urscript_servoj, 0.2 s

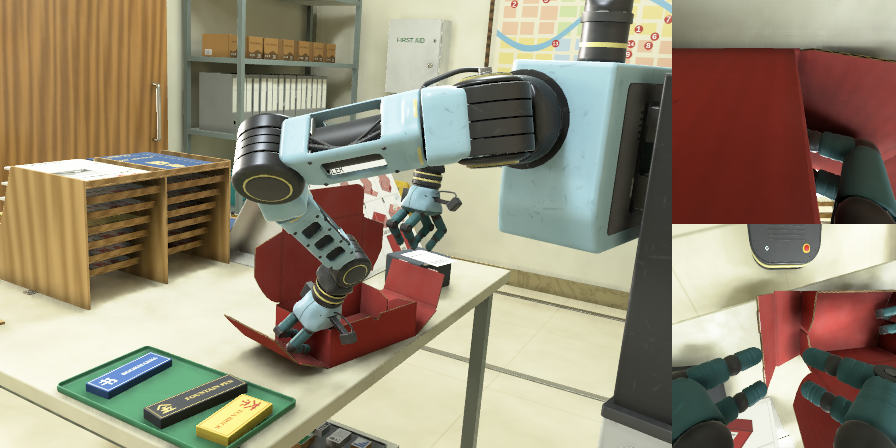R joints 53 47 -61 105 72 -88 -37, 459 -162 149, 2 17 -98, 4 98 17, 34, tips 19 -27 113, 19 24 111, -19 24 111, -19 -24 111. L joints 78 32 -125 101 31 -52 10, 482 130 8, 48 -2 -87, 5 100 0, 0, tips 18 6 107, 19 -6 107, -19 -5 106, -19 7 106. Torso joints 772. Base. Camera -336 911 516, 67 -70 -23, -72 -70 5
servoj([0.9173, 0.8125, -1.0654, 1.8328, 1.2496, -1.5316, -0.6382]) # right
rq_move(176) # right
set_thumb([0.019, -0.027, 0.113]) # right
set_index([0.019, 0.024, 0.111]) # right
set_middle([-0.019, 0.024, 0.111]) # right
set_ring([-0.019, -0.024, 0.111]) # right
servoj([1.3607, 0.5602, -2.1787, 1.7633, 0.5454, -0.9110, 0.1729]) # left
rq_move(255) # left
set_thumb([0.018, 0.006, 0.107]) # left
set_index([0.019, -0.006, 0.107]) # left
set_middle([-0.019, -0.005, 0.106]) # left
set_ring([-0.019, 0.007, 0.106]) # left
set_torso([0.772])
set_base([0.000, 0.000, 0.0000])

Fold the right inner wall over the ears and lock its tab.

servoj([0.9191, 0.8091, -1.0659, 1.8267, 1.2509, -1.5339, -0.6407]) # right
rq_move(168) # right
set_thumb([0.019, -0.027, 0.112]) # right
set_index([0.019, 0.028, 0.112]) # right
set_middle([-0.019, 0.027, 0.112]) # right
set_ring([-0.019, -0.027, 0.112]) # right
servoj([1.3479, 0.5572, -2.1814, 1.7521, 0.5281, -0.9048, 0.1826]) # left
set_thumb([0.018, -0.004, 0.100]) # left
set_index([0.019, 0.009, 0.094]) # left
set_middle([-0.019, 0.009, 0.092]) # left
set_ring([-0.019, -0.008, 0.096]) # left
